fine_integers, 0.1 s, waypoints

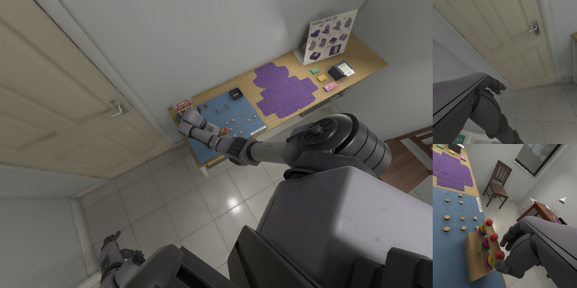R 382 -336 989, 0 0 -100, -97 -25 0, 27, tips 15 26 125, 22 68 125, 5 68 126, -11 40 65, -27 38 59. L 390 290 1165, 0 0 -100, -100 0 0, 96, tips 15 12 123, 26 -105 124, 5 -106 125, -16 -106 122, -40 -102 103. Base. Camera 187 -45 1861, 16 -27 -95, -86 -51 0
38153,-33640,98853,24764,-19281,7,2702,1496,2582,12469,2233,6768,12490,500,6801,12565,-1130,3990,6548,-2709,3783,5927,39015,28976,116507,22215,-22213,2,9600,1502,1198,12309,2592,-10544,12443,500,-10620,12530,-1612,-10637,12167,-3973,-10203,10318,0,0,0

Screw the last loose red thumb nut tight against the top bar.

37779,-34326,100512,27179,-15711,26,2701,1486,2598,12469,2255,6761,12445,500,6803,12569,-1138,3991,6560,-2745,3815,5912,39003,28988,116443,22218,-22209,0,9600,1500,1194,12310,2592,-10540,12445,500,-10616,12531,-1612,-10637,12167,-3972,-10202,10319,14,37,-1
